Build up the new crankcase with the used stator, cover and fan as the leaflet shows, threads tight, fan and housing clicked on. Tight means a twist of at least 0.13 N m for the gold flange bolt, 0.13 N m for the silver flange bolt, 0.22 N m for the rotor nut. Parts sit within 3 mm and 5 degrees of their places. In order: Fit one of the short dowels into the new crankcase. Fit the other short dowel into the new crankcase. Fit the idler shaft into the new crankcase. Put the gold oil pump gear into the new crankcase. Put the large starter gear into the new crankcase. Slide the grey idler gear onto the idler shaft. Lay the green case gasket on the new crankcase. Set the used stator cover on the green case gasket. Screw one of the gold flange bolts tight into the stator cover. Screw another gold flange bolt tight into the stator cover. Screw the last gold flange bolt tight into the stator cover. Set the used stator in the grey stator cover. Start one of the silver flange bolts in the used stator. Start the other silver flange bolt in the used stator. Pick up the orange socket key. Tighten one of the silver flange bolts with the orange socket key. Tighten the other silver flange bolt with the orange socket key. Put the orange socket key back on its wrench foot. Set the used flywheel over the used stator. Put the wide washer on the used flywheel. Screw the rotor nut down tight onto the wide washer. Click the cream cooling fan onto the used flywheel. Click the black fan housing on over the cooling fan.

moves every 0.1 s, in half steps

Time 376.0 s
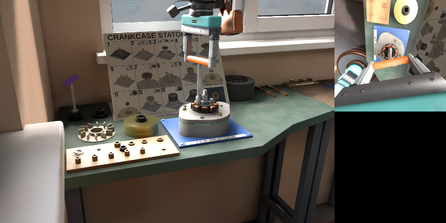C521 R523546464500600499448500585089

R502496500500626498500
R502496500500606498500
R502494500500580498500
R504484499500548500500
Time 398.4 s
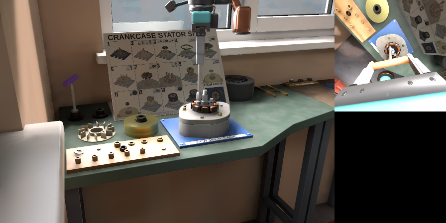C521 R523543464501600500504500600089

R502498500500392502500
R502496498500376502500
R502496498500370500500
R502496498500370500500
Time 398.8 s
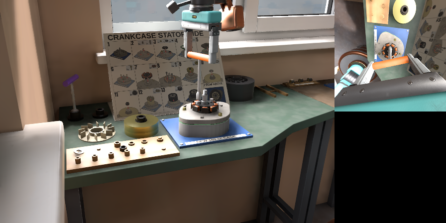C521 R523543464500600499433501575089

R502498498500370500500
R502496498500370502500
R502496498500370502500
R502496498500370502500
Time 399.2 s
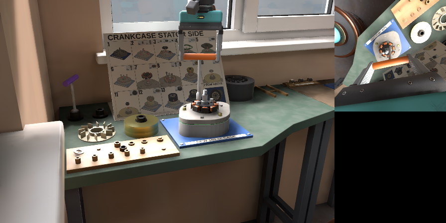C521 R523543464500600500400500503089

R502496498500368502500
R502496500500368502500
R502496500500368500500
R504498499500370500500
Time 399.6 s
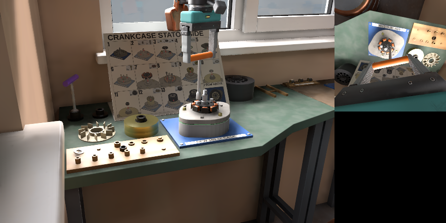C521 R523543464501600500430500429089

R502498498500370500500
R502496498498370502500
R502496498498370502500
R502496500498370502500
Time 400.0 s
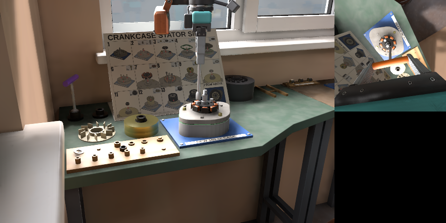C521 R523543464500600500504500400089

R502498500500370500500
R502496500500368500500
R502496498500368500500
R502496498500370500500
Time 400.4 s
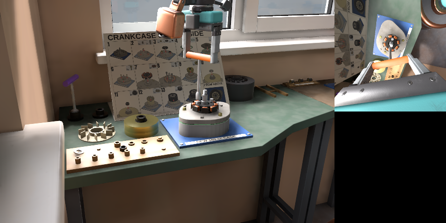C521 R523543464500600500576500435089

R502496498500370500500
R502498498500370500500
R502498500500372500500
R502498500500392500500
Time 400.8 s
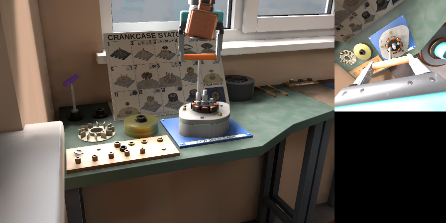C521 R523543464500600500600500509089

R502496500500416500500
R502496498500452500500
R502496498500478500500
hold
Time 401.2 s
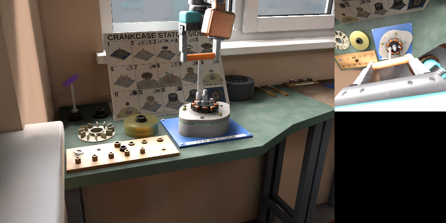C521 R523543464500600500593500538089

hold
R502496498500500500500
R502498498
R502506498
R502514500
R502516500
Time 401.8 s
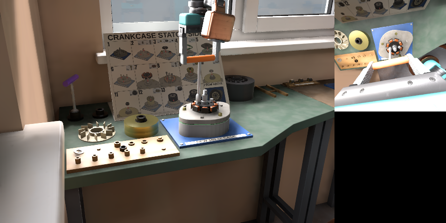C521 R523545464500600499593500538089

R502512500
R502506498
hold
hold
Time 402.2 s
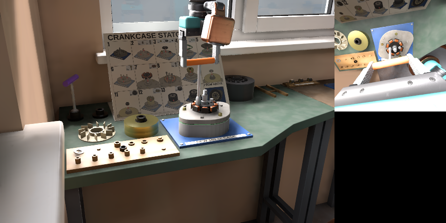C521 R523547464500600500593500538089

hold
R502498500500520500500
R502498500500546500500
R502498500500580500500
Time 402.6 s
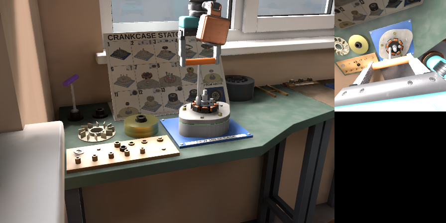C521 R523547464500600499598500521089

R502498498500604500500
R502498498500618500500
R502498498500622500500
R502498500500624500500
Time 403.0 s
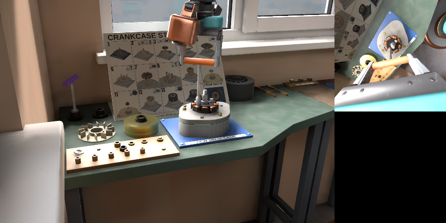C521 R523547464500600499587499451089

R502498500502624500500
R502498500502624500500
R502498500502624500500
R502498500502624500500
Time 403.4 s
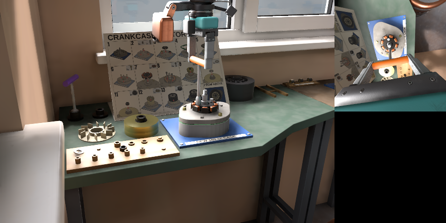C521 R523547464500600499528499404089

R502498500502624500500
R502498500502624500500
R502498500502624500500
R502498500502624500500
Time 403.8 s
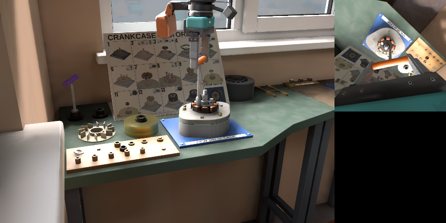C521 R523547464500600498452499412089

R502498498502624498500
R502498498502624498500
R502498500502624498500
R502498500502626498500
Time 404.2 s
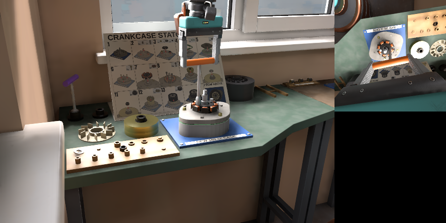C521 R523547464500600499404499471089

R502498500502626498500
R502498500502624498500
R502498500502624498500
R502498500502624498500
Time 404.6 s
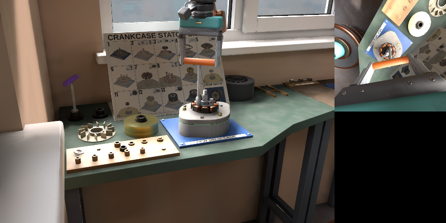C521 R523547464500600499411500546089

R502498500502622498500
R502498500500604498500
R502498500500580498500
R502498500500548500500
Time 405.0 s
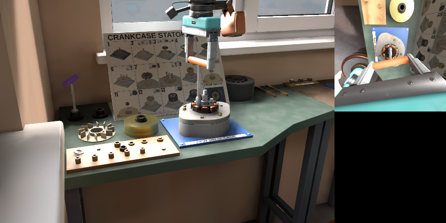C521 R523547464500600500452500588089

hold
hold
hold
R502498500500492500500
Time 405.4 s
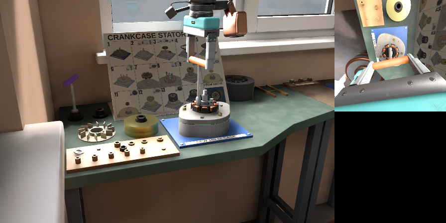C521 R523547464500600500456500590089

R502494500500480500500
R502484500500480500500
R502472500500486500500
R504466497502478500500
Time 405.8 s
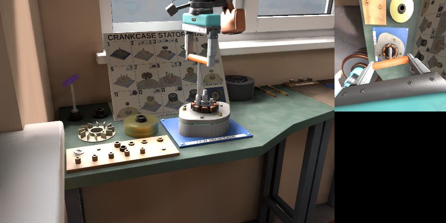C521 R523544464500600499447500585089

R503470495502460500500
R505474491500432500500
R504474489500412500500
R506472485500398500500
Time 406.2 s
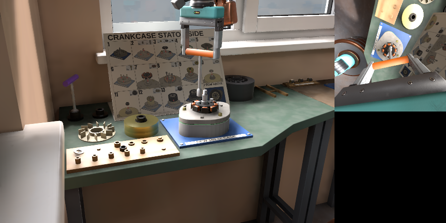C521 R524540463500600500417500555089

R509474482500392500500
R511476478500390500500
R511478478500390502500
R510478476500390502500
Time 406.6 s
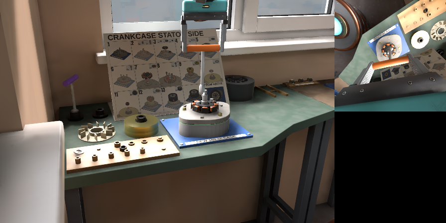C521 R525536460500600500401500490089

R512480476500390502500
R512480474500390500500
R512482474500390500500
R512482476498390500500
